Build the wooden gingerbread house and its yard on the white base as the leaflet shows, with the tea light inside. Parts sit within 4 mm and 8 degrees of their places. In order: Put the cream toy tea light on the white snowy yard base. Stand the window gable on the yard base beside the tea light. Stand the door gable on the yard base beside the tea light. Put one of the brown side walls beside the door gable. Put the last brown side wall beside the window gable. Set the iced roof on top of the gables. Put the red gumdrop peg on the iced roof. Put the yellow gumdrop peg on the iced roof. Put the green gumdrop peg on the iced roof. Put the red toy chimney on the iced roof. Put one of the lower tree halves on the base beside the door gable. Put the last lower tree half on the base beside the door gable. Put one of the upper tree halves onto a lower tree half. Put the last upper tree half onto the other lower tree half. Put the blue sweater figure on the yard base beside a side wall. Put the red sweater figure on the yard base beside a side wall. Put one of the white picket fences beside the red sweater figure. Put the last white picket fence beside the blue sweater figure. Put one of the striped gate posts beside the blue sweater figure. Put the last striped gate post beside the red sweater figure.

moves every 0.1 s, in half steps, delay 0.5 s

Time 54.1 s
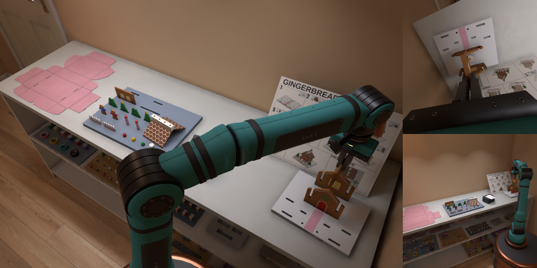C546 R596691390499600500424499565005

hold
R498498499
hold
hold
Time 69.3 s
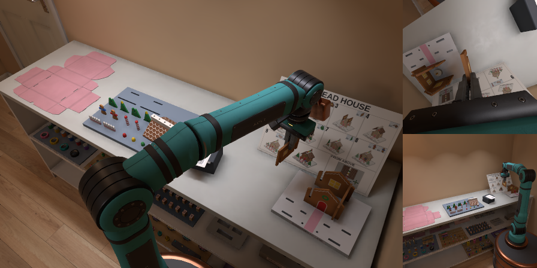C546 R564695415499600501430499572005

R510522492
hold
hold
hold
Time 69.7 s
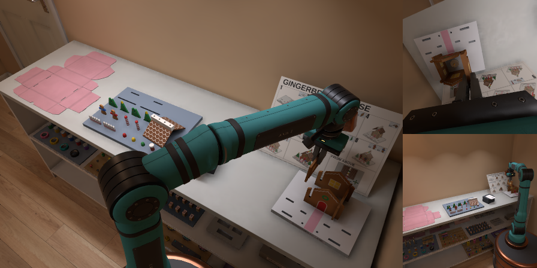C546 R582696402499600501422499563005

hold
hold
hold
R496498499
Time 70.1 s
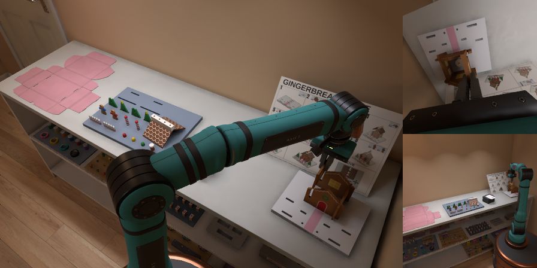C546 R585700400500600500422500562005

R494498498
hold
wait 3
R498506499
R498514499
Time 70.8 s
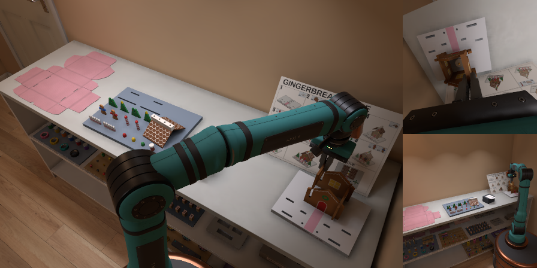C546 R585701400500600500422500562005

R498520499
R497522498
R497528498
R497534498
R498538499
R498540499
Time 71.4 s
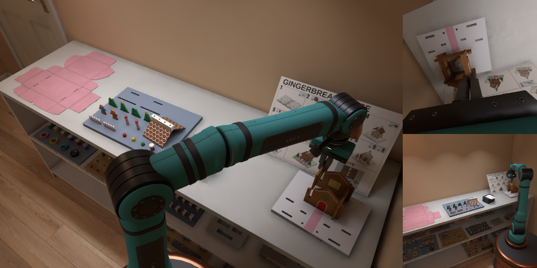C546 R585702400500600500422500562005

R497536498
R498534499
R498528499
R498530499
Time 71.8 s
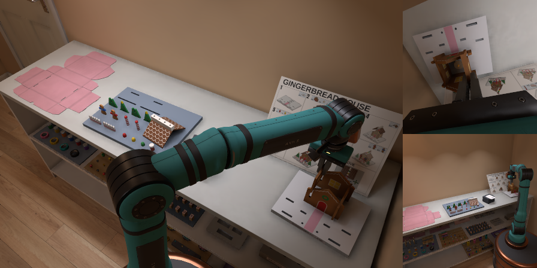C546 R585706399500600500422500562005

R498532499
R497536498
R497536498
R497536498
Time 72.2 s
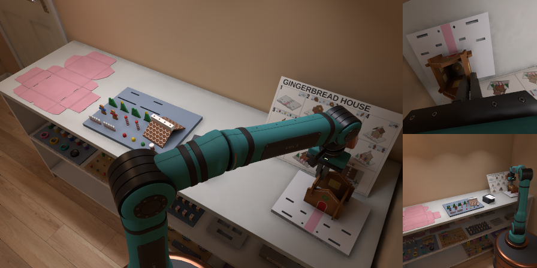C546 R585713399500600500422500562005

R498530499
R498522499
R497512501
hold
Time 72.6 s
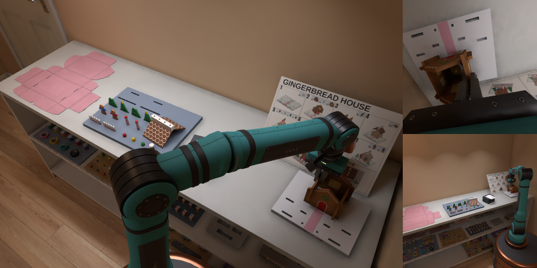C546 R585718400500600500422500562005

hold
R498498499
hold
hold
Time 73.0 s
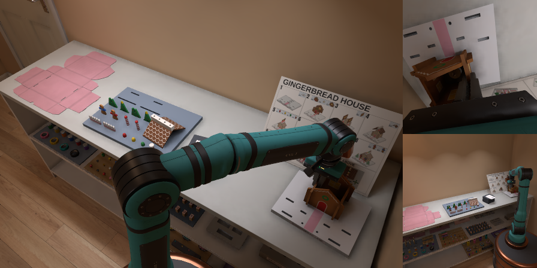C546 R585724399500600500422500562005

R498498499500500500517
hold
hold
hold
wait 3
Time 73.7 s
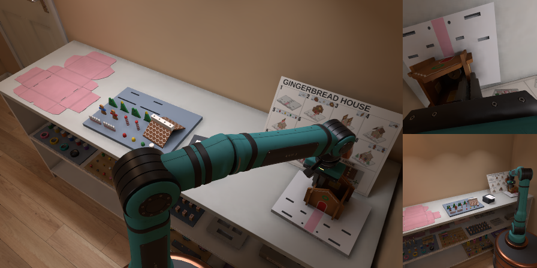C546 R585725400500600500422500562005

R497498498
R497486498
R497464498
R494444501
R487432505
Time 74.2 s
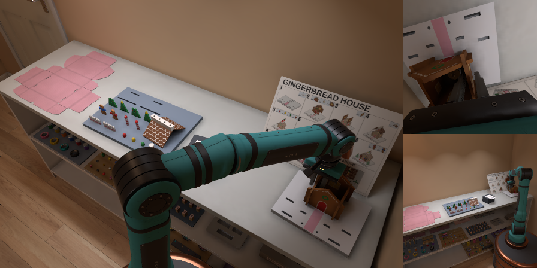C546 R585725400500600500422500562022

R467436517500504500500
R440442532500510500500
R408454551500522500504
R382462568500534500500
R365472575500544500504
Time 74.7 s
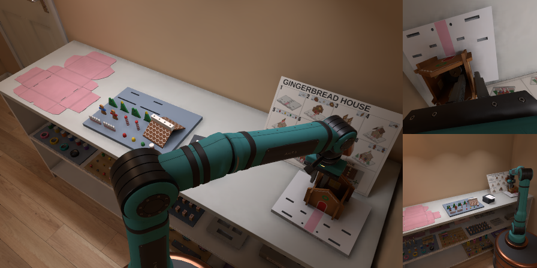C546 R584718400500600500422500562022

R357480580500550500500
R353486582502552501504
R352490584502552501500
R352492584502552501504
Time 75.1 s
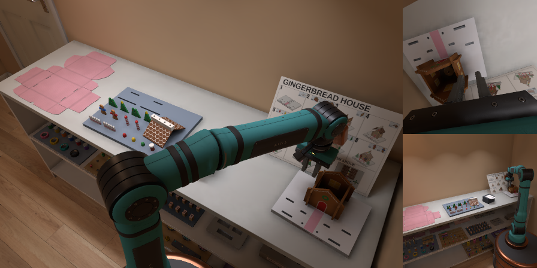C546 R573710407500600500428500570026

R350494583502552501500
R349496584502552501504
R349498584502552501500
R351498585502552501500
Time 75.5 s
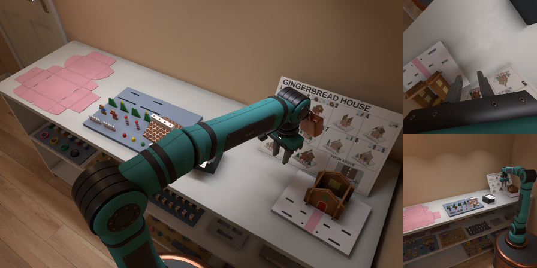C546 R550708420500600500450500587034

R352498584502552501500
R352498584502552501500
R352500584502554501500
R352500584501554503503
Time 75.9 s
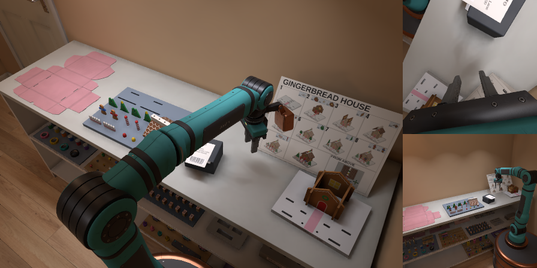C546 R530707432500600500474500596042

R352500584501552503500
R352502584501552503500
R351504585502552501500
R351508585502552501500
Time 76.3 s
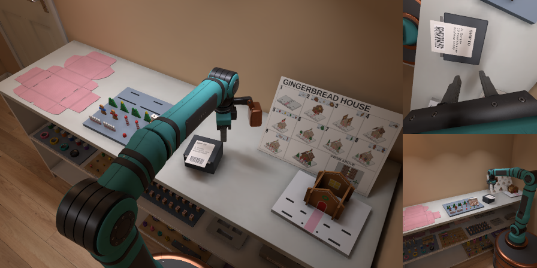C546 R503707447501600500506500600042

R352510584502552501500
R361516578501546503500
R375522570501536503500
R402530557501522503500
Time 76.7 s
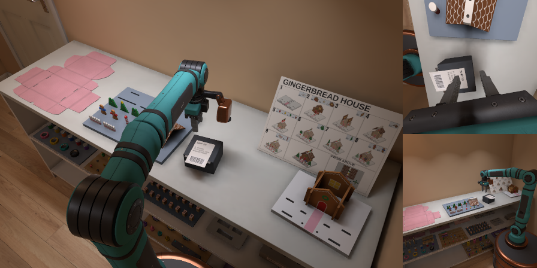C546 R480708461501600500535500594045

R433534539
R461530522
R482520509
hold
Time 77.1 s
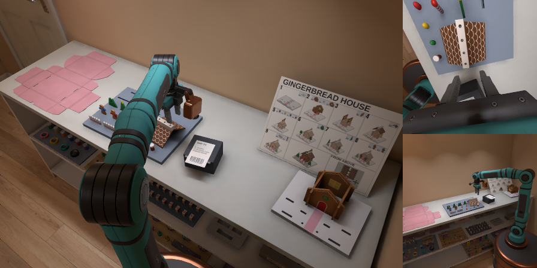C546 R460709473501600500556499583045

hold
hold
hold
hold
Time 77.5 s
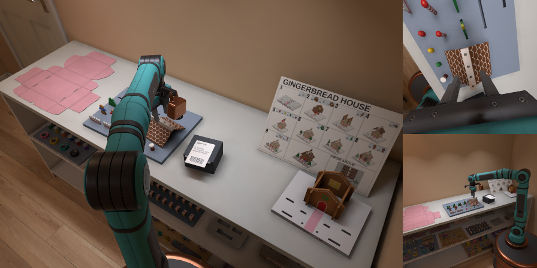C546 R449715479501600500562500579045

hold
R503498499
R504498498
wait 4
R501516498500502500500
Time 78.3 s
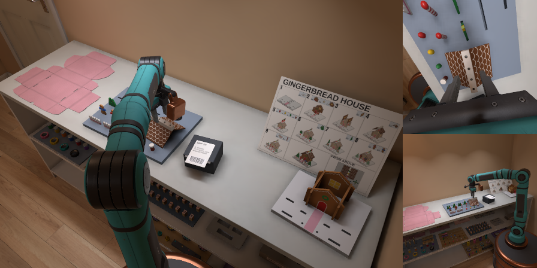C546 R449716480500600500562500579045

R501532496500504500500
R501544496
R499542497
R501528498
hold
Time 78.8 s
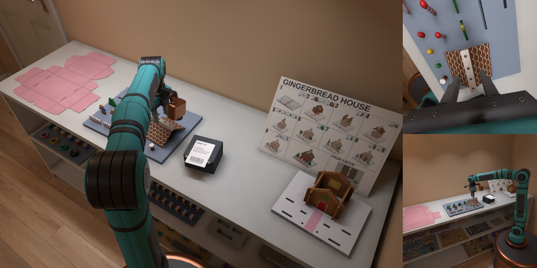C546 R449716479500600500562500579045

R501504498
R499500497500500500460
R499498497500500500460
R499498497500500500460
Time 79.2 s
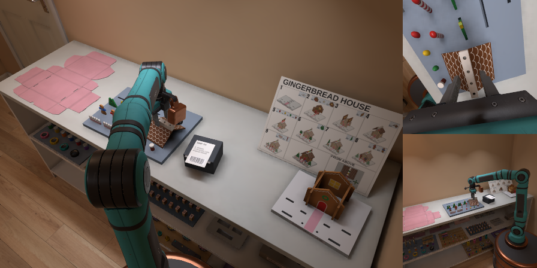C546 R449722479500600500563500577045

R501496498500500500478
hold
hold
hold
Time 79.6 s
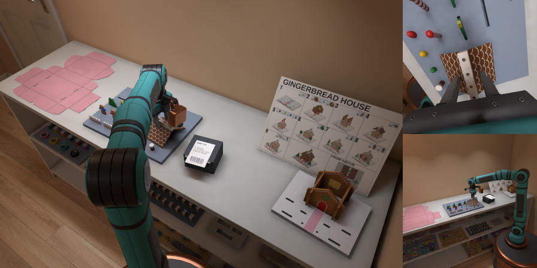C546 R449724479500600500563500577032

R499480497
R502458497
R507426493
R517400490
R534382477502492501500
R555376465500484500500
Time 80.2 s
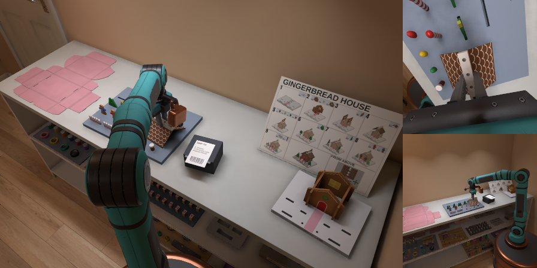C546 R449724479500600500563500577017

R580384450500472500500
R602396438500464500500
R617418430500458500500
R628434420501454498500
